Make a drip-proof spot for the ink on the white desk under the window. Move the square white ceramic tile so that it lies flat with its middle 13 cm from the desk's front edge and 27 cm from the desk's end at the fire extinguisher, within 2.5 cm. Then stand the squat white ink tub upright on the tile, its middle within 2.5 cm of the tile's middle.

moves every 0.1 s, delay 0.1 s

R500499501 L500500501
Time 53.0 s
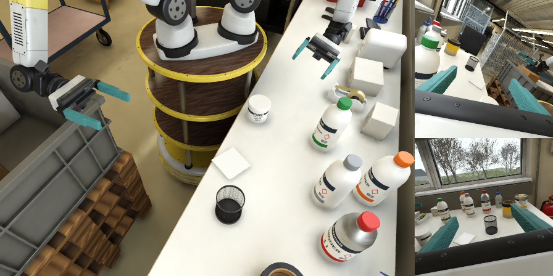C552 R441623370591507460460491409110e405547442 L589639441439507421422473557110e615548501

R503501501
R509505502501501502500 L500499501
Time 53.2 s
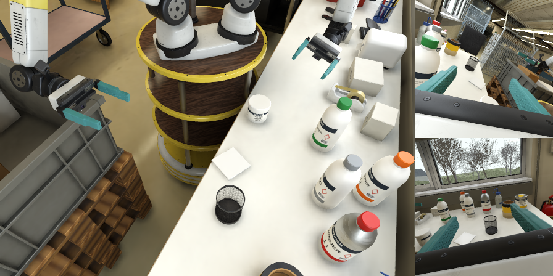C552 R441623370591507460460491409110e405547442 L589640441439507421422473557110e615548501

R518510502503502504500
R527514503505504505500
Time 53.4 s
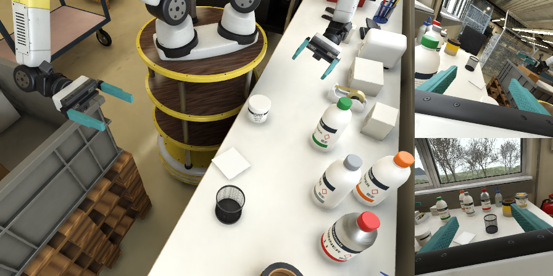C552 R444624370591509459459491409110e406546442 L589639441439507421422473557110e615548501

R534518503508505508500
R537521503510506511500
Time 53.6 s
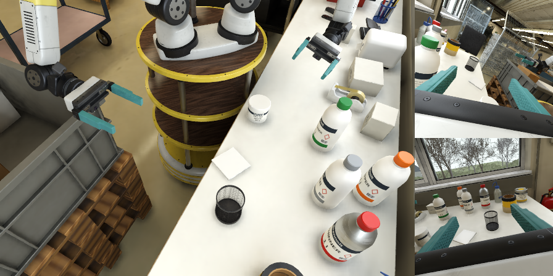C552 R450628371589515456457494410110e409544442 L589639441439507421422473557110e615548501

R538521503510507512500
R536521503511507512500
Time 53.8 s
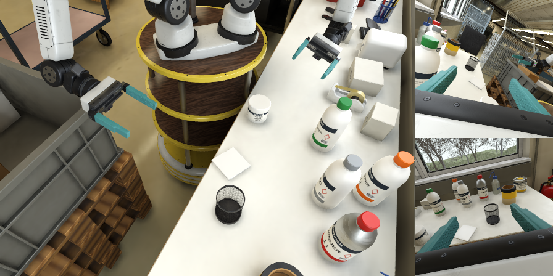C552 R459633371585526454453497412110e414539442 L589639441439507421422473557110e615548501

R533520503511507512500
R531519504511507512500
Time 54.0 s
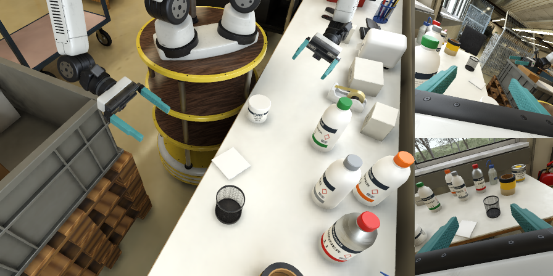C552 R467638371579537452448500414110e420535443 L589639441439507421422473557110e615548501

R529518504511507512500
R528518504511507512500
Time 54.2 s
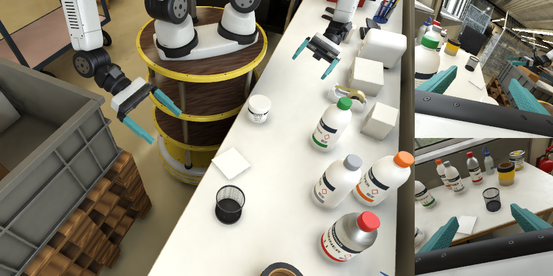C552 R474642372573548451444502417110e425531444 L589639441439507421422473557110e615548501

R528518504511508512500
R529518504511507512500
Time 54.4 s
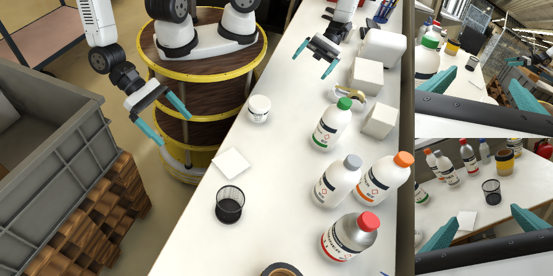C552 R480646373565558452439504421110e431528445 L589639441439507421422473557110e615548501

R528518504511507512500
R528517504511507512500
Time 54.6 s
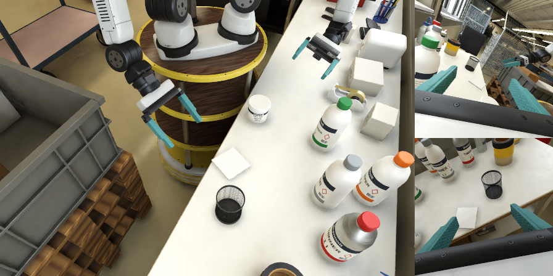C552 R487650373557568454434505425110e436526444 L589639441439507421422473557110e615548501

R529518505511507512500
R530519505511508512500
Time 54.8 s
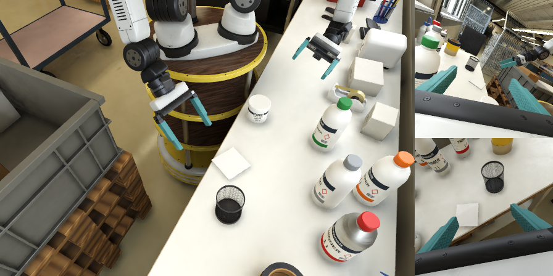C552 R493654374548576457430505429110e442525443 L589639441439507421422473557110e615548501

R531520505510507512500
R531521505510506511500
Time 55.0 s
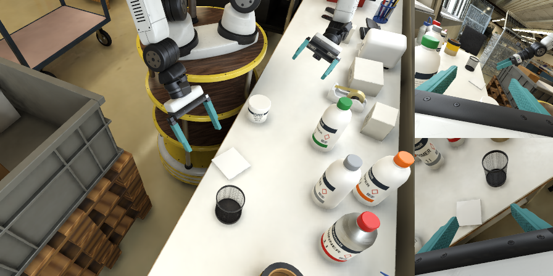C552 R500659375539584461425504434110e449525440 L589639441439507421422473557110e615548501

R532523505509506511500
R533528505509506510500
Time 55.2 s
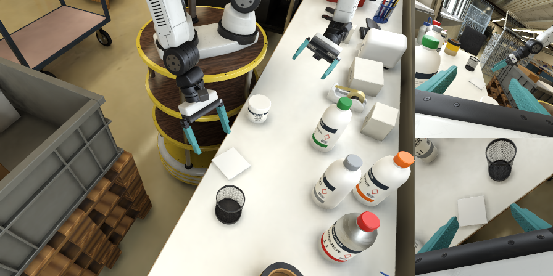C552 R507664376530589467422503437110e459526437 L589639441439507421422473557110e615548501

R533530504507505508500
R526531501504503505500
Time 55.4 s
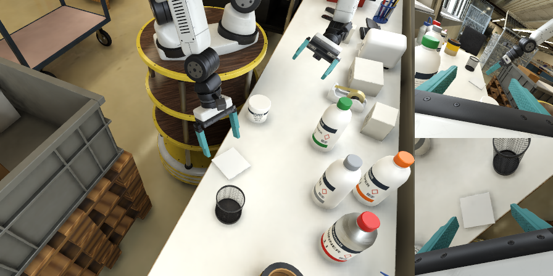C552 R515671377522593472419501441110e472529433 L589639441439507421422473557110e615548501

R518527500
R509520499
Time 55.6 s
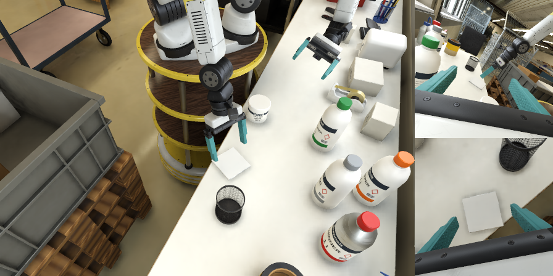C552 R520678377519595474418500442110e482534429 L589640441439507421422473557110e615548501

R503513499
R500506500
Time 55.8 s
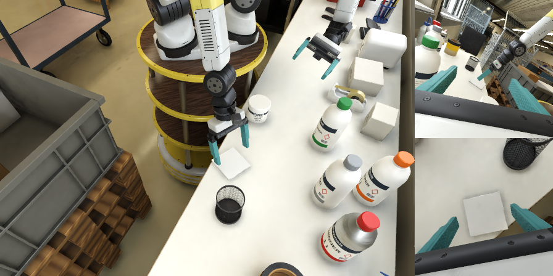C552 R522681377519595474418500442110e488537427 L589639441439507421422473557110e615548501

hold
hold
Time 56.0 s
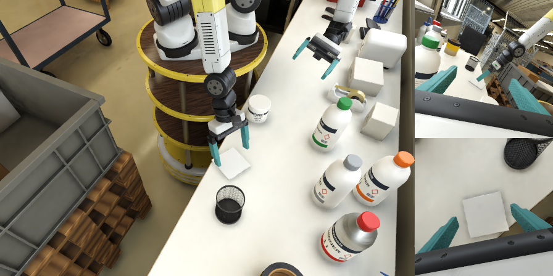C552 R522683377519595473418500442110e490538426 L589639441439507421422473557110e615548501

R499499500
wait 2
R498499501
hold
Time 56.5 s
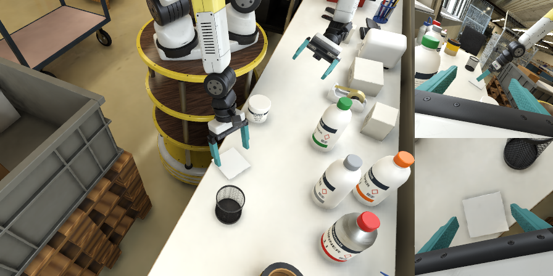C552 R522682377519595473418500442110e490538427 L589639441439507421422473557110e615548501

hold
hold
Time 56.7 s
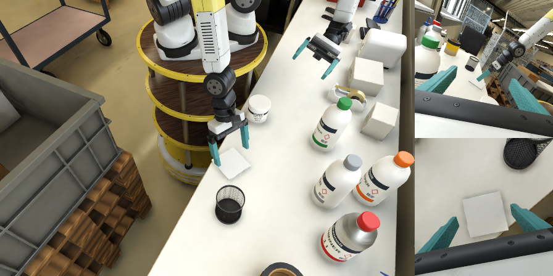C552 R522682377519595473418500442110e490538427 L589639441439507421422473557110e615548501

R500504500499500499500
R500509500498500499500
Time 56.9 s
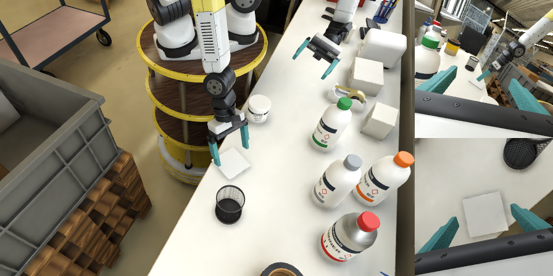C552 R522682376519594473418500442110e490538427 L589639441439507421422473557110e615548501

R500515500498500498500
R501517499497501498500
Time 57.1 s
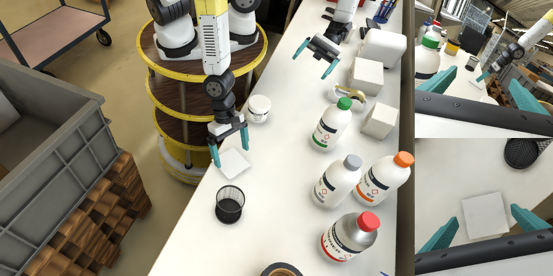C552 R522685376520594472419500442110e493539426 L589639441439507421422473557110e615548501

R501515498
R500511499499500499500
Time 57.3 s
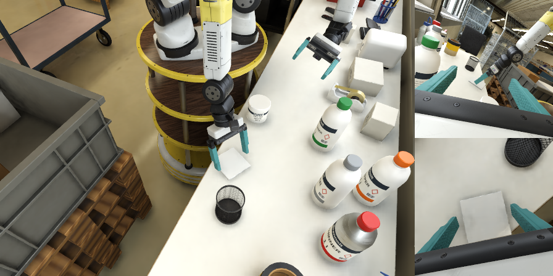C552 R522689376521593470418500443110e499542426 L589639441439507421422473557110e615548501

R499510499
R500508500
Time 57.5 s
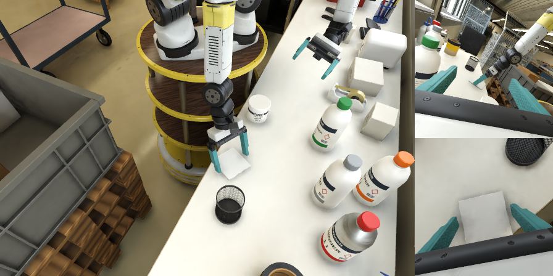C552 R522692375522593470418500443110e501545425 L589639441439507421422473557110e615548501

R500504500
hold
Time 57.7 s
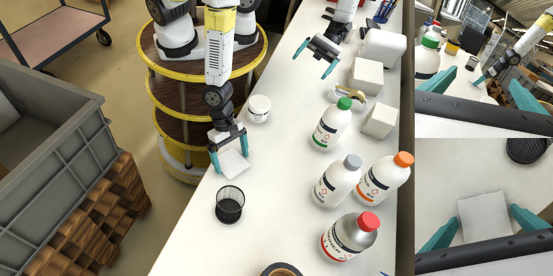C552 R523693375522593470418500443110e503546424 L589639441439507421422473557110e615548501

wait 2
R499499501500500500460
R499499501500500500460
R500500500500500500460
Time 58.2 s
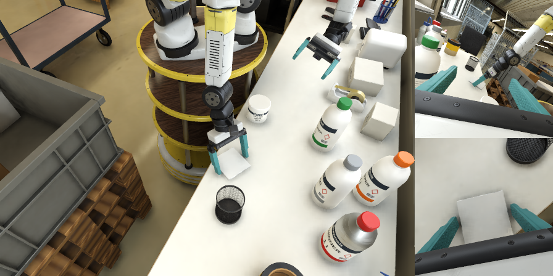C552 R523693375522593469418500443110e503547424 L589639441439507421422473557110e615548501

hold
R499500501500500500460
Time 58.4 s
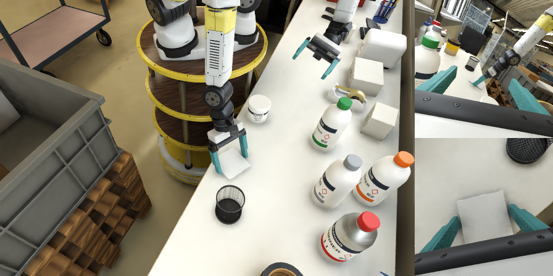C552 R523693375522593470418500443100e503547424 L589639441439507421422473557110e615548501

R499500501500500500490
R499497501500500500490
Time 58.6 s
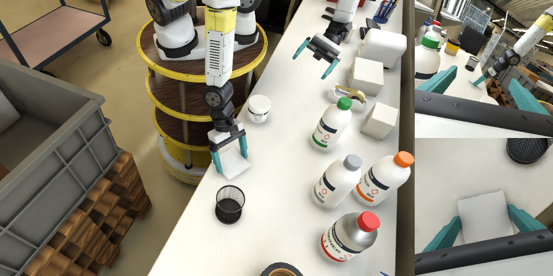C552 R523693375522593470418500443099e503547424 L589639441439507421422473557110e615548501

R499491501500500500490
R499482500
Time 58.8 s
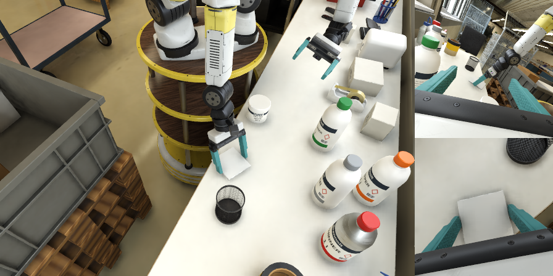C552 R523693375521593470418500443099e503546424 L589640441439507421422473557110e615548501

R499474500
R498468500
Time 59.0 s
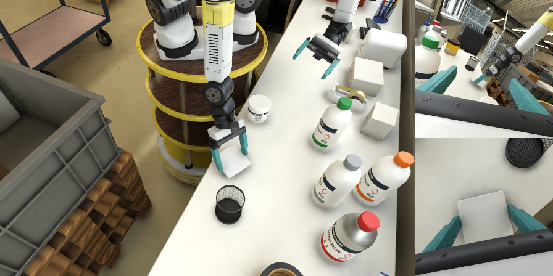C552 R523688375521593470418500443099e500544425 L589639441439507421422473557110e615548501

R498466500
R498470499
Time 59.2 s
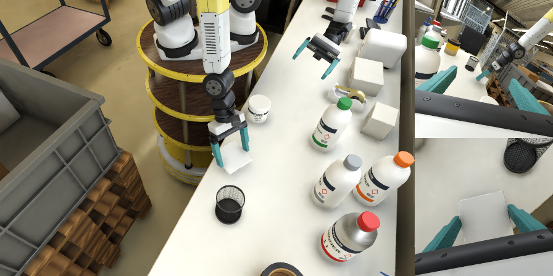C552 R523681375521593469418500443099e495539428 L589639441439507421422473557110e615548501

R498479498
R499488498
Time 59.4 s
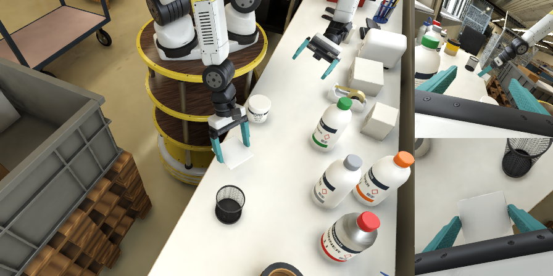C552 R522675375521593469418500443099e488534430 L589639441439507421422473557110e615548501

R499494499
hold
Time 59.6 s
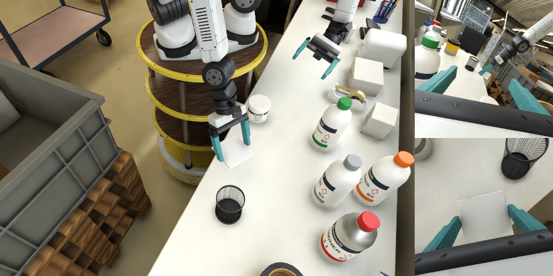C552 R522673374521593470418500443099e485533431 L589639441439507421422473557110e615548501

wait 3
R499500501
hold
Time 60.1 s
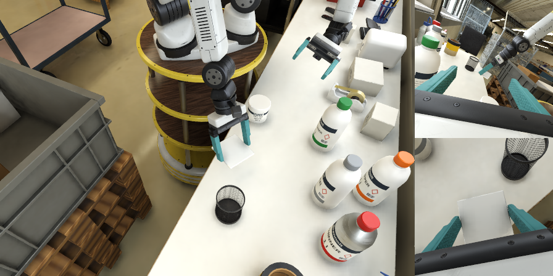C552 R522673374521593470418500443099e484533431 L589639441439507421422473557110e615548501

R499500502
hold
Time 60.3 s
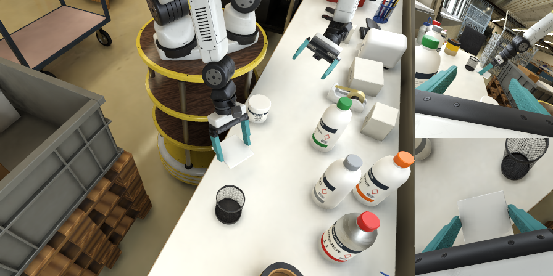C552 R522673374521593470418500443099e484533431 L589639441439507421422473557110e615548501

hold
hold
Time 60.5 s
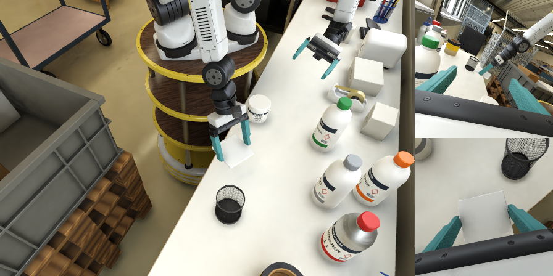C552 R522673374521593470418500443099e485533431 L589639441439507421422473557110e615548501

R498493499
R498486496
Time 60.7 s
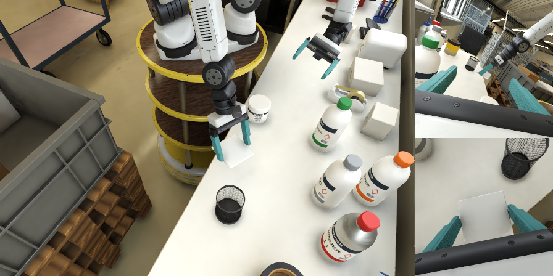C552 R522673374521593470418500443099e485533431 L589639441439507421422473557110e615548501

R496480488500501500500
R492477478500503500500
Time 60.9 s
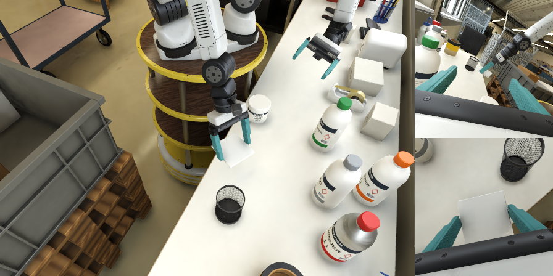C552 R522669373521593470418500443099e481532431 L589639441439507421422473557110e615548501

R488477466500504499500
R487480458499504499500
